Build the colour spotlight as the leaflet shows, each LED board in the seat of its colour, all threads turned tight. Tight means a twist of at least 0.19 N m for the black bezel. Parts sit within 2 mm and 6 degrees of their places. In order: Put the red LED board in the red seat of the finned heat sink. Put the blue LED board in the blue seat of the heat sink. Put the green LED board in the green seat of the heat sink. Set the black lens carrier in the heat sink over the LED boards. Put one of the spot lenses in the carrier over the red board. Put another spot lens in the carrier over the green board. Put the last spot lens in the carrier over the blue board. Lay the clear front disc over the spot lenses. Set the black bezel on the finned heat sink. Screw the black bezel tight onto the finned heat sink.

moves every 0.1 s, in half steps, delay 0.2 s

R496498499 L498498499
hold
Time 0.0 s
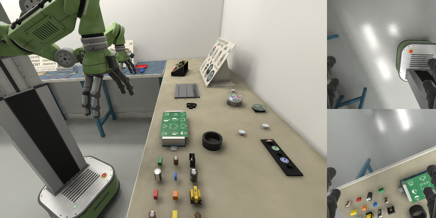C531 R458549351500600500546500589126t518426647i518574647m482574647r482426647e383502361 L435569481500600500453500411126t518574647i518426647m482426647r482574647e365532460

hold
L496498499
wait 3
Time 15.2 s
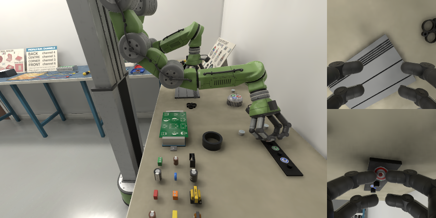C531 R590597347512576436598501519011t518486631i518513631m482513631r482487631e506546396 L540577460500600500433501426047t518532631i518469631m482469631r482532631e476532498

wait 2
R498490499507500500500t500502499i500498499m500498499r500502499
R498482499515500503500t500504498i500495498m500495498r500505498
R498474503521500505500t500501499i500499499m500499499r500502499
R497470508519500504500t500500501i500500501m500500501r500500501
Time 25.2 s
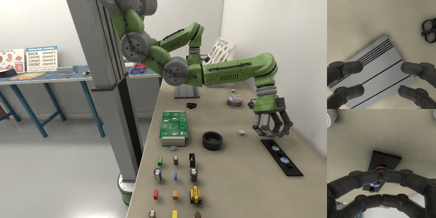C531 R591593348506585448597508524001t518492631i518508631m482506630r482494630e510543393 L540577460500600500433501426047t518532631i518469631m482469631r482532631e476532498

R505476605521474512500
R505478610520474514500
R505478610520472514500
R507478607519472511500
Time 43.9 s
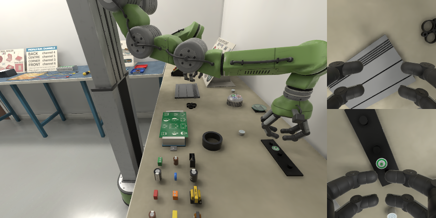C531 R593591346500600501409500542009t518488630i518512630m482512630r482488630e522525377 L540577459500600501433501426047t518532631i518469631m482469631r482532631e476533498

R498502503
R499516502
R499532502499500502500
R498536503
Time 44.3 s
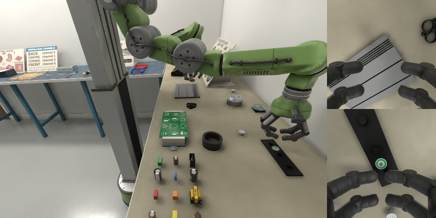C531 R593592347500600500409500542009t518488630i518512630m482512630r482488630e522526377 L540577459500600501433501426047t518532631i518469631m482469631r482532631e476533498

R498532503
R496526502
R496520502
R497510501
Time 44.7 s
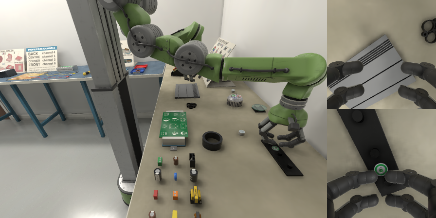C531 R593600347499600500409499542009t518488630i518512630m482512630r482488630e522527377 L540577459500600501433501426047t518532631i518469631m482469631r482532631e476533498

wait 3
R499498502
Rt500503500i500498500m500498500r500503500
Rt500505500i500495500m500495500r500505500
hold
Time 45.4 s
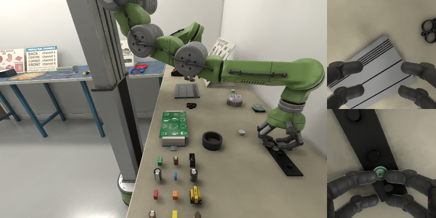C531 R593602347500600500409500542009t518488630i518512630m482512630r482488630e523528377 L540577459500600501433501426047t518532631i518469631m482469631r482532631e476533498

Rt500504500i500495500m500495500r500505500
Rt500499500i500500499m500495500r500505500
Rt500501499i500497498m500499499r500502499
Rt500503497i500494496m500496497r500504497
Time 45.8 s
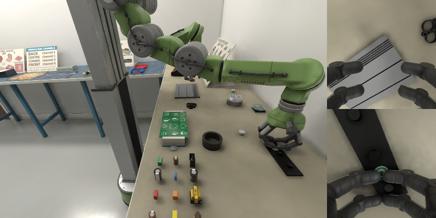C531 R593602347500600500409500542002t518492631i518510631m482508630r482492631e523528377 L540577459500600501433501426047t518532631i518469631m482469631r482532631e476533498

hold
Rt500504497i500494497r500504497
Rm500496498
Rt500504498
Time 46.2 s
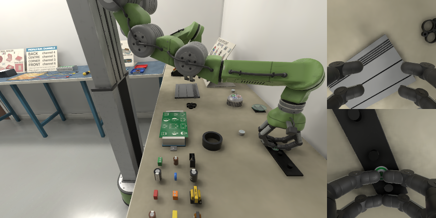C531 R593602347500600500409500542002t518491631i518509631m482507630r482494630e523528377 L540577459500600501433501426047t518532631i518469631m482469631r482532631e476533498

R498496503
hold
hold
hold
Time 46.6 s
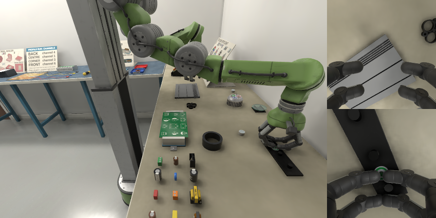C531 R593602347500600500409500542002t518491631i518510631m482507630r482494630e522528377 L540577459500600501433501426047t518532631i518469631m482469631r482532631e476533498

R498480503
R498464506
R497458522498502499500
R496464545500504500500
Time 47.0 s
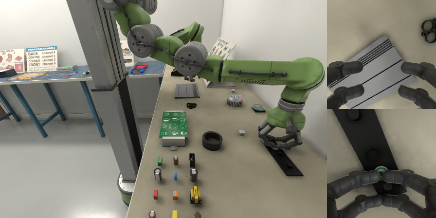C531 R593600347500600500409500542002t518491631i518509631m482507630r482494630e522528377 L540577459500600501433501426047t518532631i518469631m482469631r482532631e476533498

R496472573500506500500
R496480594500508500500
R495486603502508501500e486506546 Le501502498
R496486604502508501500
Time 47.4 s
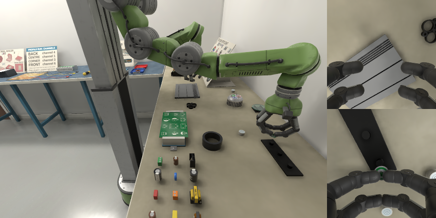C531 R593593356500600499410501544002t518491631i518509631m482507630r482494630e519529382 L540577459500600501433501426047t518532631i518469631m482469631r482532631e476533498

R496486604502510501500
R495486603500510500500
R495484603500508500500
R495484603502508501500
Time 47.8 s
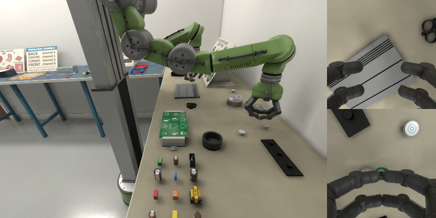C531 R592590378500600499414500550002t518491631i518509631m482507630r482494630e516531391 L540577460500600501433501426047t518532631i518469631m482469631r482532631e476533498

R495486603502510501500
R496486604501510498500
R496486604501508498500
R495484603502508501500
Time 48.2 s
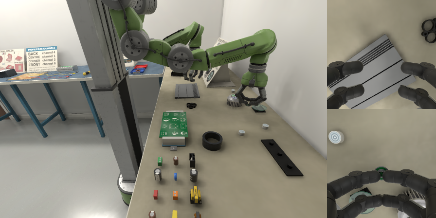C531 R592587400500600499417500556002t518491631i518509631m482507630r482494630e515532400 L540577460500600501433501426047t518532631i518469631m482469631r482532631e476533498

R495484599502508501500
R495486591502508501500
R496490573503506499500
R495492553501504498500
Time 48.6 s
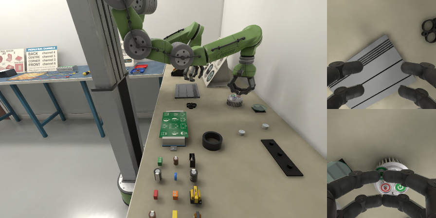C531 R591584422500600499421501561002t518491631i518509631m482507630r482494630e516531409 L540577460500600501433501426047t518532631i518469631m482469631r482532631e476533498

R496494527
hold
hold
hold
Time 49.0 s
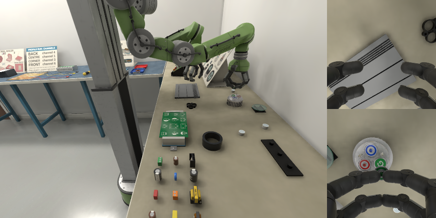C531 R591583434500600499423501564002t518491631i518509631m482507630r482494630e517530414 L540577460500600500433501426047t518532631i518469631m482469631r482532631e476533498

hold
hold
R498500499
hold
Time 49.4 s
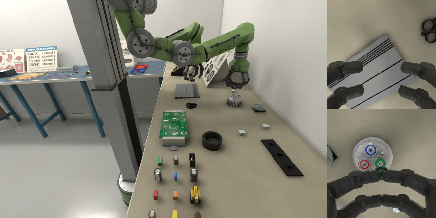C531 R591583434500600500423501564002t518491631i518509631m482507630r482494630e517530414 L540577460500600500433501426047t518532631i518469631m482469631r482532631e476533498

hold
hold
R498516496
R497532493502498501500
R499534494
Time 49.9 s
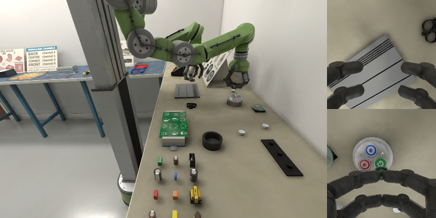C531 R591583434500600500423501564002t518491631i518509631m482507630r482494630e517530414 L540577460500600500433501426047t518532631i518469631m482469631r482532631e476533498

R499524497
R497520501
R497518501
R496512499
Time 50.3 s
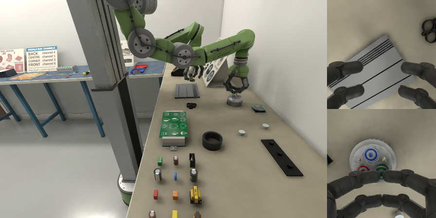C531 R591589433499600500422499563002t518491631i518509631m482507630r482494630e517532413 L540577460500600500433501426047t518532631i518469631m482469631r482532631e476533498

hold
hold
hold
R499498502
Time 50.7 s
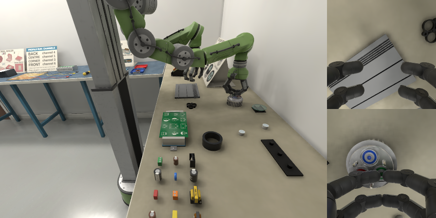C531 R591592433500600500422500563002t518491631i518510631m482507630r482494630e516533413 L540577460500600500433501426047t518532631i518469631m482469631r482532631e476533498

R499498502500498500500
hold
hold
Ri500496499m500497499r500503499
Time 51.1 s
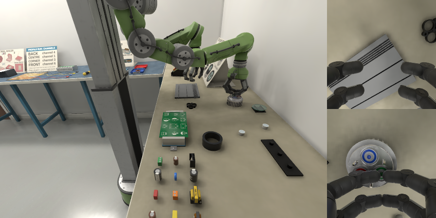C531 R591592433500600500422500563002t518491631i518509631m482507630r482494630e516533413 L540577460500600500433501426047t518532631i518469631m482469631r482532631e476533498

Rt500501499i500498499m500499499r500501499
Rt500499500i500501500m500501500r500499500
Rt500498500r500499500
Rt500497500i500503500m500502500r500498500
